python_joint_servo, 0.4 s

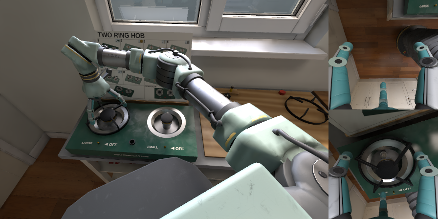R joints 85 4 -80 66 -139 119 5, 569 22 115, 0 0 -100, -96 -27 0, 142, tips 0 -83 146, 71 41 146, -71 41 147. L joints 125 64 -103 107 -117 129 -93, 419 370 286, 0 0 -100, 0 -100 0, 142, tips 0 82 147, 71 -41 147, -71 -41 147. Torso joints 310. Base. Head -25 49. Camera 97 -30 562, 59 -29 -75, -43 -90 0
right.servo_j([1.479, 0.062, -1.391, 1.150, -2.432, 2.078, 0.089])
right.gripper.move(0.142)
right.move_thumb(0.000, -0.083, 0.146)
right.move_index(0.071, 0.041, 0.146)
right.move_middle(-0.071, 0.041, 0.147)
left.servo_j([2.175, 1.115, -1.804, 1.864, -2.037, 2.247, -1.620])
left.gripper.move(0.142)
left.move_thumb(0.000, 0.082, 0.147)
left.move_index(0.071, -0.041, 0.147)
left.move_middle(-0.071, -0.041, 0.147)
torso.move(0.310)
base.move(0.000, 0.000, 0.000)
head.move(-0.443, 0.849)

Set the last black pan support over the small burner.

right.servo_j([1.453, 0.398, -1.347, 1.701, -2.431, 2.188, 0.236])
right.move_thumb(0.000, -0.082, 0.147)
right.move_index(0.072, 0.041, 0.147)
right.move_middle(-0.071, 0.041, 0.146)
left.servo_j([2.176, 1.115, -1.804, 1.863, -2.037, 2.248, -1.622])
